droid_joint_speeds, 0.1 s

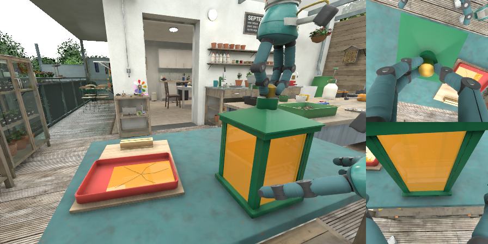R joints 43 42 -41 112 -137 49 -76, 516 -29 97, 54 61 -57, 75 -66 1, 126, tips 0 -101 126, 12 100 130, -12 101 130. L joints 103 28 -65 53 -91 100 -163, 579 47 256, 1 0 -100, -87 50 -1, 17, tips 0 19 144, 12 -14 145, -12 -16 145. Torso joints 478. Base. Head 29 16. Camera 190 44 278, 84 46 -28, 48 -88 0

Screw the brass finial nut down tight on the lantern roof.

[0.24, -0.29, -0.11, -0.41, -0.01, -0.01, -0.04, 0.00, 0.000, 0.000, 0.000, 0.000, -0.015, 0.010, 0.000, -0.012, 0.008, 0.03, -0.05, -0.02, -0.07, -0.01, 0.00, 0.44, 0.97, 0.000, 0.070, 0.020, 0.000, -0.051, 0.011, 0.000, -0.062, 0.020, 0.000, 0.000, 0.000, 0.00, 0.00, 0.00]
